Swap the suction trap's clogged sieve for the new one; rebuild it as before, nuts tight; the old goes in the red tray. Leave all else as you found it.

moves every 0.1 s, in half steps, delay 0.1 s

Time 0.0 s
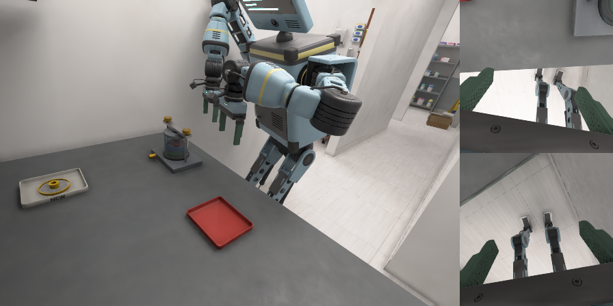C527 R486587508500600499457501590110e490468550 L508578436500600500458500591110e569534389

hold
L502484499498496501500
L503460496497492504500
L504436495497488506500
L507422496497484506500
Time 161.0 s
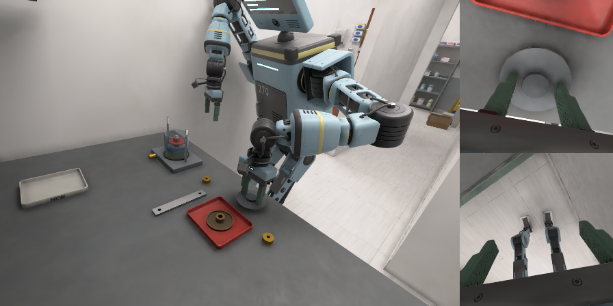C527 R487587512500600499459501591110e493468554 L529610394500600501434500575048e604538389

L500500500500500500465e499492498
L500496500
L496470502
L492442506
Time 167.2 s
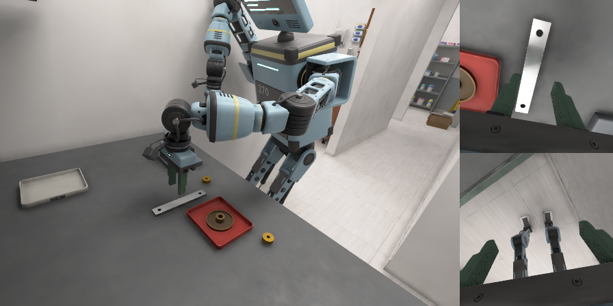C527 R487587512500600499459501591110e493468555 L473602385500600500434500575042e548541402

L501504497
hold
hold
hold
L500526500
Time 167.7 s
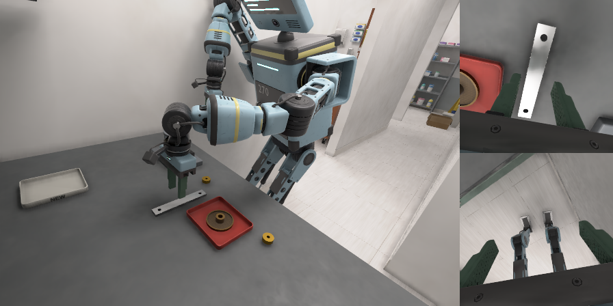C527 R487587512500600499459501591110e493468555 L473603384500600500434500575042e548542402

L501550497
L501552497
L499536498500500500460
L500520500500500500460
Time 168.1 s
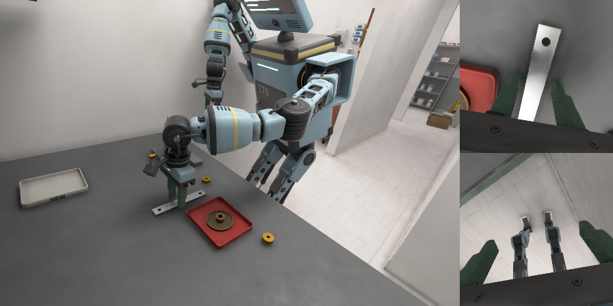C527 R487587512500600499459501591110e493468555 L473613384500600500434500575034e547547404

L500508500500500500466
L500502500
L500496500e501490497
L499472503
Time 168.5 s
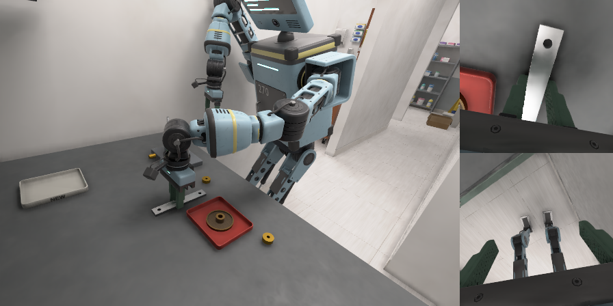C527 R487587512500600499459501591110e493468555 L473613384500600500434500575025e546547404

L497442511500504500500
L492426536500516500500
L486424559500528500500
L483428575500540500500
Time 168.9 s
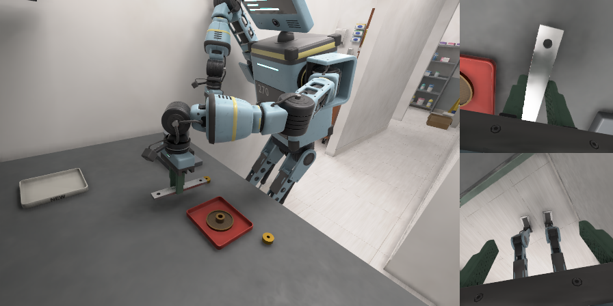C527 R487587512500600499459501591110e493468554 L472601389500600500441500581025e548542402

L481434585500550500500
L481436587501558497500e481470510
L481434585501562497500e473466514
L480434585500566500500e471468518
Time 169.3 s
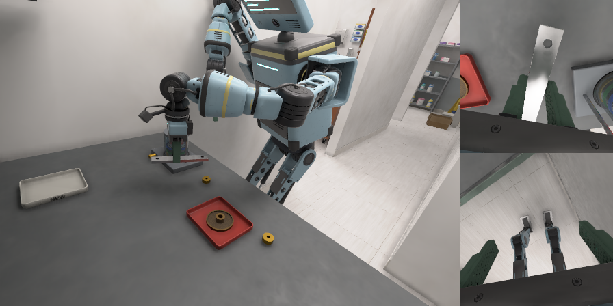C527 R487587512500600499459501591110e493468555 L467584410500600500483500599025e544534403

L480436585500568500500e469472523
L479440588502570499500e465472528
L481450592502570499500e462474531
L478460595500570500500
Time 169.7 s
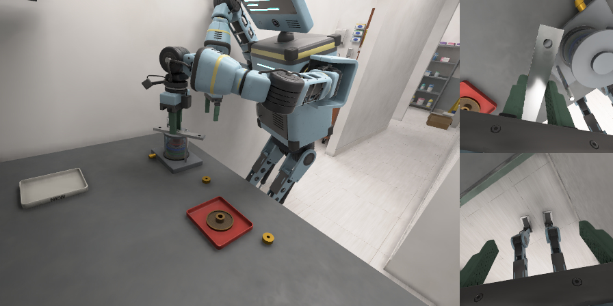C527 R487587512500600499459501591110e493468555 L463573427500600500530500596025e538529407

L477466598500568500500
L480482590500554500500
L483494575500540500500
L489516551500526500500
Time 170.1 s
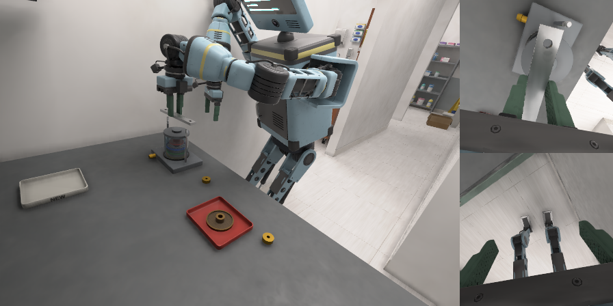C527 R487587512500600499459501591110e493468555 L458567447500600500569500572025e529526416

L494532531500512500500
L498526513502504499500
L499510503
hold
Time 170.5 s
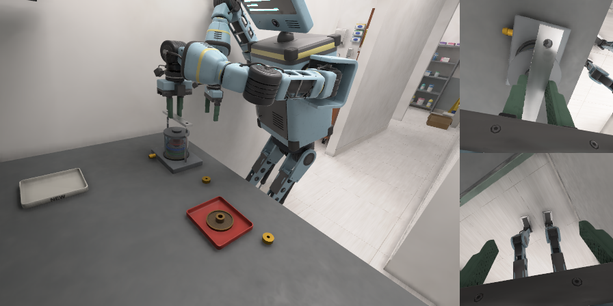C527 R487587512500600499459501591110e493468555 L457572453500600500576500565025e526528420

hold
L499506498498500501500
L499514498
L501520497
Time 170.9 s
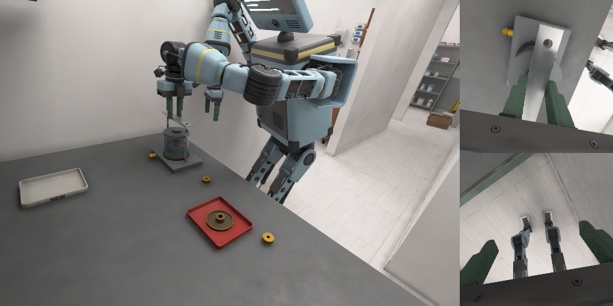C527 R487587512500600499459501591110e493468555 L457573453500600500576500565025e526529420

L502518499
hold
hold
hold
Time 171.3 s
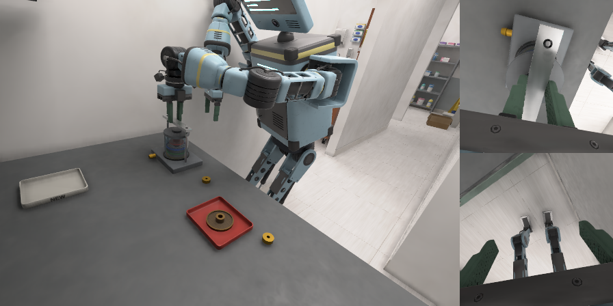C527 R487587512500600499459501591110e493468555 L457576453500600500576500566025e526531420

L500500500
L500502500
L500514500
L500528500e502506499
L500528500
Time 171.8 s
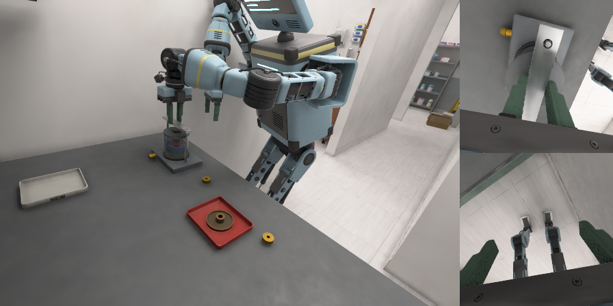C527 R487587512500600499459501591110e493468555 L457579453500600500576500566025e527532420

L500520500
hold
L500502500
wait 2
L500502500500500500517
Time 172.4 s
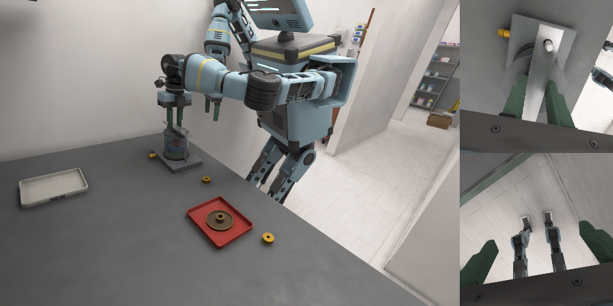C527 R487587512500600499459501591110e493468554 L457581453500600500576500566025e527533420

hold
hold
hold
L500486500
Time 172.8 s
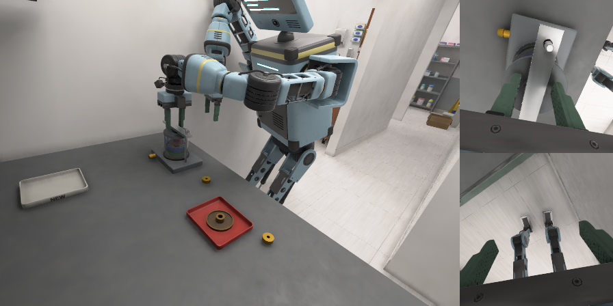C527 R487587512500600499459501591110e493468554 L457582453500600500576500566042e527533420

L501460497500498500500
L511450490500492500500
L525458475500480500500
L539476459500460500500
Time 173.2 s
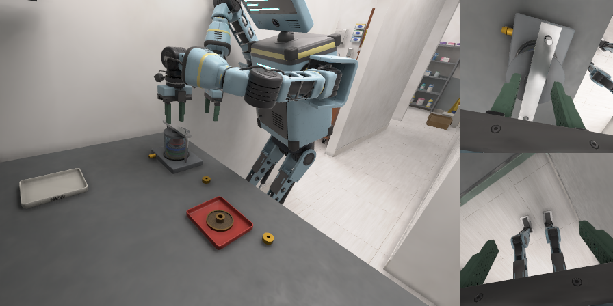C527 R487587512500600499459501591110e493468555 L458575452500600500574501568042e527530419

L551488443500440500500
L558498438502424499500e558502442
L559502437502414499500e561500445
L557502441500412500500
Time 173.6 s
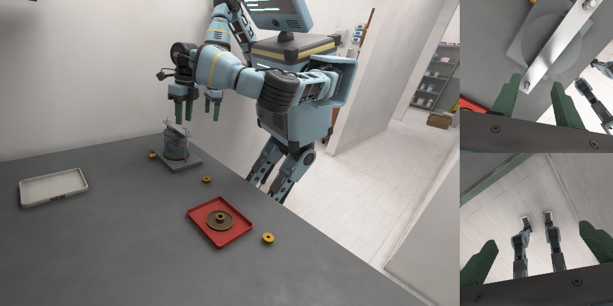C527 R487587512500600499459501591110e493468555 L469572441500600500539500592042e538529408

L557502441500412500500
L552516445500422500500
L545532452500434500500
L536554461500448500500
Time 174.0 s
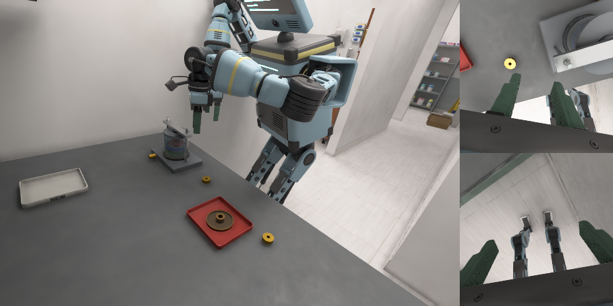C527 R487587512500600499459501591110e493468555 L481573428499600500476500597042e551531398

L529574469500462500500
L524584473500472500500e535528488
L524586476500478500500e531526490
L522574477500482500500
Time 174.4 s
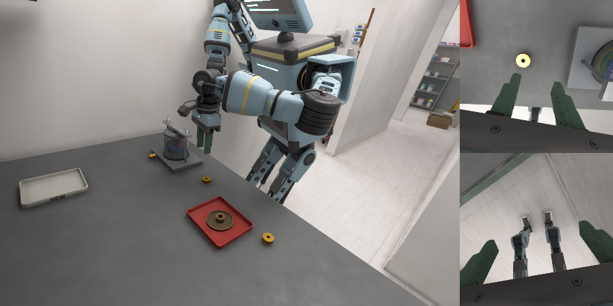C527 R487587512500600499459501591110e493468555 L488588420500600500446500584042e561537394

L517562482500486500500
L510540488500492500500
L506520494
hold
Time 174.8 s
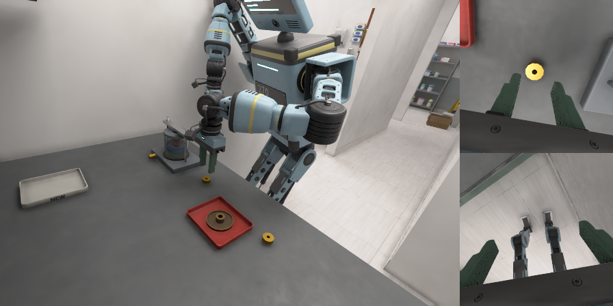C527 R487587512500600499459501591110e493468555 L492602416500600500437500578042e565542393

hold
hold
L499526498500496500500
L499552498500492500500
